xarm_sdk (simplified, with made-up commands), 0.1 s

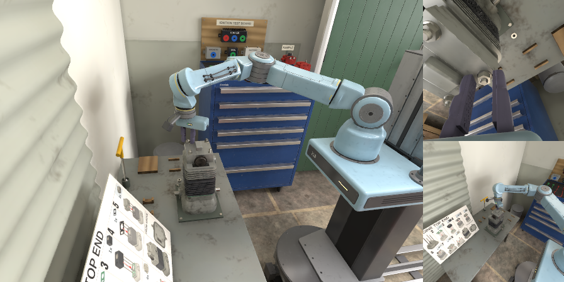R 677 -88 252, 1 0 -100, 88 -48 0, 21. Camera 746 663 691, -18 -84 -51, -98 18 5
arm.set_servo_cartesian([676.6, -88.0, 251.9, 179.8, -0.3, 61.5])
arm.set_gripper_position(250)

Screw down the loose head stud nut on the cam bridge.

arm.set_servo_cartesian([677.3, -83.4, 251.8, 179.8, 0.1, 87.7])
arm.set_gripper_position(244)
